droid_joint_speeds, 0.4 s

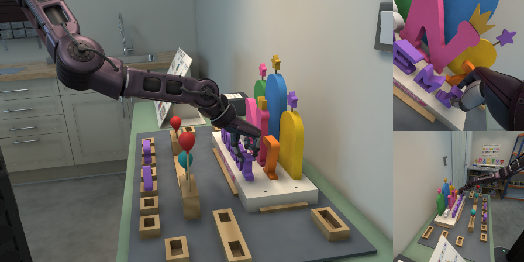R joints 5 41 -1 64 26 -37 17, 441 -502 103, 1 -10 -100, 90 -43 5, 8, tips 13 25 104, 13 52 106, 6 38 53, -8 36 47, -18 35 43. Torso joints 928. Base. Camera -62 -1059 463, 51 79 -36, 83 -56 -6

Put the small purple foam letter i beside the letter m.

[0.03, -0.02, -0.02, -0.08, 0.01, 0.06, -0.03, 1.00, 0.000, 0.000, 0.000, 0.000, 0.000, 0.000, 0.000, 0.000, 0.000, 0.000, 0.000, 0.000, 0.000, 0.000, 0.000, 0.000, 0.000, 0.000, 0.000]
